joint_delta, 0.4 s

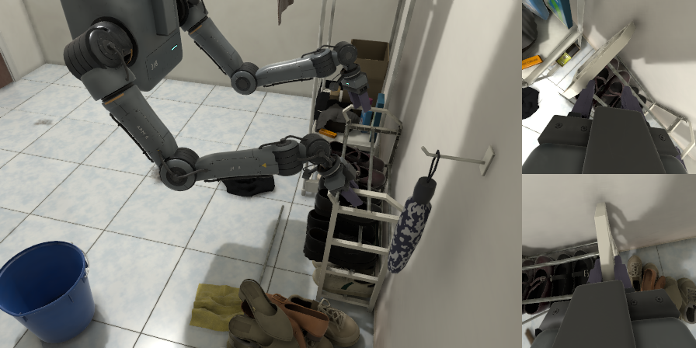R joints 30 7 -18 77 -16 -63 36, 709 -151 569, 64 7 -76, 0 -100 -9, 21. L joints 36 0 2 78 22 -88 14, 692 289 623, 43 0 -90, 56 -78 27, 50. Torso joints 108. Base. Camera 634 -979 1309, -19 74 -64, 97 25 1

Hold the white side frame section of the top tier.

R496496519500486504500479 L478511551546407485377500 B500500500
